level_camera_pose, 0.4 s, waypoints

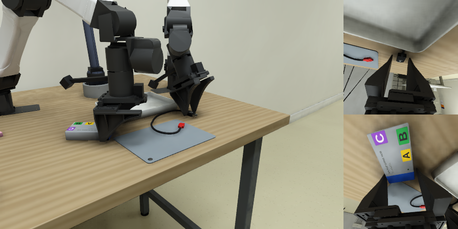R -155 249 570, 1 100 0, 2 0 100, 75. L 52 248 720, 36 88 -31, 66 0 75, 40. Camera 263, 0 34 94, 100 -1 0
R461562393501600500502500600075 L513562430536588469566500575040

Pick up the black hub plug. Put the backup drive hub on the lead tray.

R461563393501600500502500600050 L513562430536588469566499575009
